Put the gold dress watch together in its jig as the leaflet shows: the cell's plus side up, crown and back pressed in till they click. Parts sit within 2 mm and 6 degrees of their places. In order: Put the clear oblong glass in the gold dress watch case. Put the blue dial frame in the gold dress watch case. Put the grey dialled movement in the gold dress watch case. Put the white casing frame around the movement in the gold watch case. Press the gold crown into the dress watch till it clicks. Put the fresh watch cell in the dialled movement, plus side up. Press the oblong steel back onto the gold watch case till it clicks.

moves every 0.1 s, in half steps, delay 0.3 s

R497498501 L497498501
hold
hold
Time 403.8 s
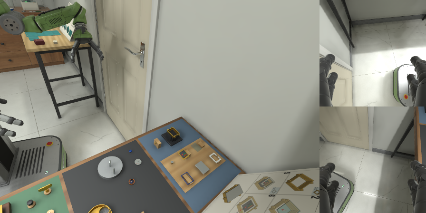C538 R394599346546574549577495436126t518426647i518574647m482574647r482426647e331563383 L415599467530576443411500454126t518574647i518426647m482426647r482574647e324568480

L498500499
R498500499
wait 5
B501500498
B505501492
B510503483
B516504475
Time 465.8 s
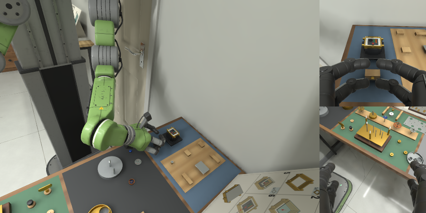C538 R361599298562574473465495406126t518426647i518574647m482574647r482426647e376563369 L514622356566557549559500420008t518512631i518488631m482488631r482512631e459567399

hold
hold
Lt500496500i500503500m500503500r500497500
Lt500494500i500505500m500505500r500495500
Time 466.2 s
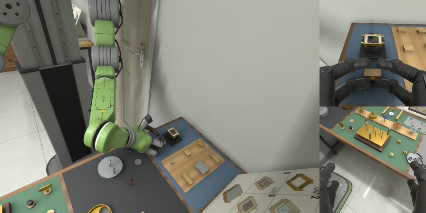C538 R361599298562574473465495406126t518426647i518574647m482574647r482426647e376563369 L515625356566557549559500420008t518512631i518488631m482488631r482512631e459567399

L501500503i500505500m500505500r500495500
Lt500495500i500505500m500505500r500495500
Lt500500499i500502499m500502499r500498499
Lt500498497i500504496m500505496r500495496
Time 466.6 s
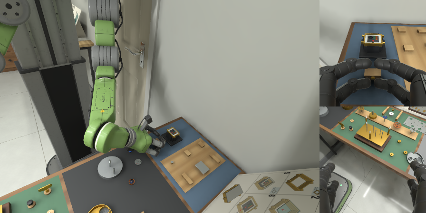C538 R361599298562574473465495406126t518426647i518574647m482574647r482426647e376563369 L515625356566557549559500419001t518508631i518491631m482491631r482509631e459567399

Lt500500498i500502497m500503497r500497497
hold
hold
L496498500
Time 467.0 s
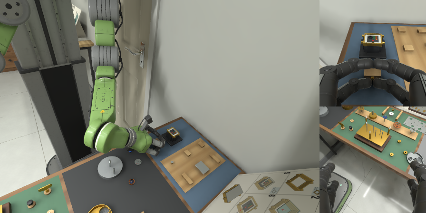C538 R361599298562574473465495406126t518426647i518574647m482574647r482426647e376563369 L515625356566557549559500420000t518507630i518494630m482491631r482508631e459567399

L493498497
L488500493
L486498492
L489494495
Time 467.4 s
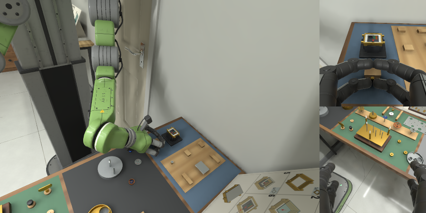C538 R361599298562574473465495406126t518426647i518574647m482574647r482426647e376563369 L514625356566557549559500420000t518507630i518493629m482491631r482508631e459567398

L494490498
L502484505
L512480512
L529484523497500503500
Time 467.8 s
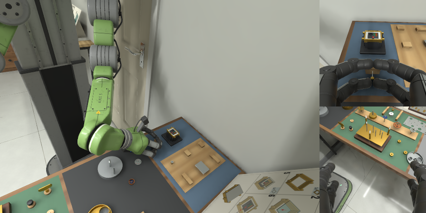C538 R361599298562574473465495406126t518426647i518574647m482574647r482426647e376563369 L512624354566557549559500419000t518507630i518493629m482491631r482508631e458566397

L542492533496500505500
L546500539498500504500
L545502537499500502500
L534502527
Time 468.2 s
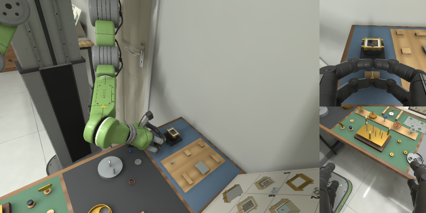C538 R361599298562574473465495406126t518426647i518574647m482574647r482426647e376563369 L516621357565559548559500419000t518507630i518493629m482491631r482508631e459567400

L521498517
L509498510
L502498505
hold
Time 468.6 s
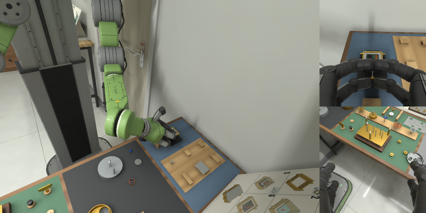C538 R361599298562574473465495406126t518426647i518574647m482574647r482426647e376563369 L525622364564561547559500420000t518507630i518493629m482491631r482508631e462570406

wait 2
L501500503501498498500
L503500503
L503500503500498500500
L502500505
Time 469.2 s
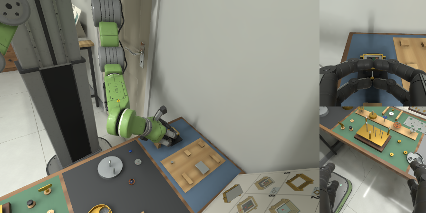C538 R361599298562574473465495406126t518426647i518574647m482574647r482426647e376563369 L525622364564560547559500419000t518507630i518493629m482491631r482508631e462570407

L502500505
L502500505
hold
L501498503
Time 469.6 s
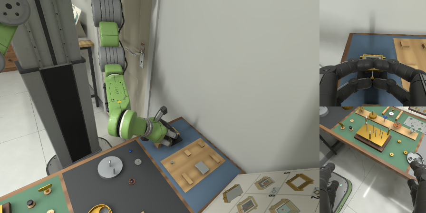C538 R361599298562574473465495406126t518426647i518574647m482574647r482426647e376563369 L526622365564560549560500420000t518507630i518493629m482491631r482508631e462570406

hold
hold
hold
L502500505
L504500506
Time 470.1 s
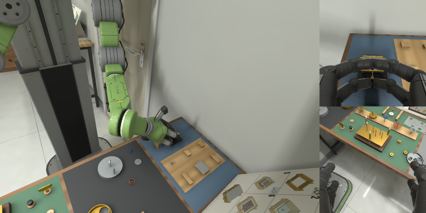C538 R361599298562574473465495406126t518426647i518574647m482574647r482426647e376563369 L526622365564560549560500420000t518507630i518493629m482491631r482508631e462570406

L506498507
L506498507
L504500506
L505500504
L506498507
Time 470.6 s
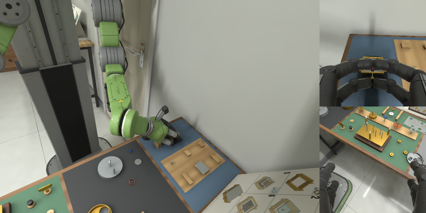C538 R361599298562574473465495406126t518426647i518574647m482574647r482426647e376563369 L527622366564560549561500420000t518507630i518493629m482491631r482508631e462570407

L506498507
hold
hold
L499498502
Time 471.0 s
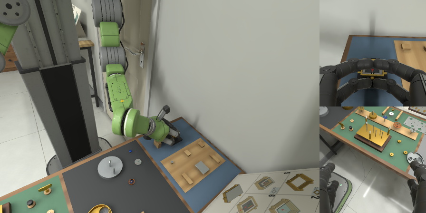C538 R361599298562574473465495406126t518426647i518574647m482574647r482426647e376563369 L528622366564560549560500420000t518507630i518493629m482491631r482508631e463570407

L497498501
L498500499
hold
Lt500501500i500499500m500502499r500499499
